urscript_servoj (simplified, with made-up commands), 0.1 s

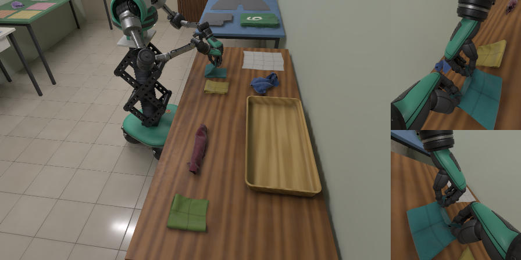R joints 32 43 -43 105 45 -49 5, 510 -106 866, 13 10 -99, 77 61 16, 0, tips 15 42 123, 20 55 125, 4 55 125, -13 49 122, -27 52 109. L joints 35 22 -49 99 28 -58 14, 509 -24 865, 12 -10 -99, -78 61 -16, 0, tips 15 -44 122, 20 -55 126, 4 -53 124, -13 -49 122, -28 -52 109. Torso joints 301. Base. Camera 627 -1676 1680, -13 74 -66, 99 14 -3
right: servoj([0.5499, 0.7438, -0.7590, 1.8378, 0.7910, -0.8628, 0.0873])
right: rq_move(255)
right: set_thumb([0.015, 0.042, 0.123])
right: set_index([0.020, 0.055, 0.125])
right: set_middle([0.004, 0.055, 0.125])
right: set_ring([-0.013, 0.049, 0.122])
right: set_little([-0.027, 0.052, 0.109])
left: servoj([0.6111, 0.3804, -0.8548, 1.7227, 0.4834, -1.0061, 0.2432])
left: rq_move(255)
left: set_thumb([0.015, -0.044, 0.122])
left: set_index([0.020, -0.055, 0.126])
left: set_middle([0.004, -0.053, 0.124])
left: set_ring([-0.013, -0.049, 0.122])
left: set_little([-0.028, -0.052, 0.109])
set_torso([0.301])
set_base([0.000, 0.000, 0.0000])

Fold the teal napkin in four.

right: servoj([0.5754, 0.7075, -0.7764, 1.7585, 0.8016, -0.8440, 0.0457])
right: set_thumb([0.018, 0.058, 0.115])
right: set_index([0.020, 0.042, 0.120])
right: set_middle([0.004, 0.050, 0.122])
left: servoj([0.6288, 0.3558, -0.8608, 1.6426, 0.4935, -0.9634, 0.2133])
left: set_thumb([0.017, -0.060, 0.115])
left: set_index([0.020, -0.040, 0.120])
left: set_middle([0.004, -0.051, 0.123])
